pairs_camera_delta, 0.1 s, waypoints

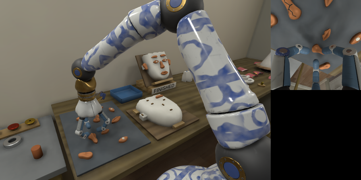R -169 162 601, -2 91 42, 60 34 -72, 36, tips 0 -26 133, 22 13 133, -22 13 132. Base. Camera 431, 1 -91 -42

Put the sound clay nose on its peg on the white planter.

position x=+1 y=+5 z=+2 rotation rx=-0.1 ry=+0.2 rz=+0.4 grip=+1 thumb thumb_x=+0 thumb_y=-1 thumb_z=+1 index index_x=-1 index_y=+0 index_z=+0 middle middle_x=+0 middle_y=+0 middle_z=+0 | base forward=+0 left=+0 turn_left=+0.0
